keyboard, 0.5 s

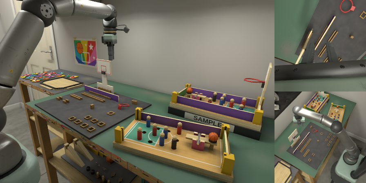R -141 130 930, 0 100 0, -8 0 -100, 28. Base. Camera 1221, 0 33 94, 100 -1 0

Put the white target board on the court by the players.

> a71 r10 w90 e30
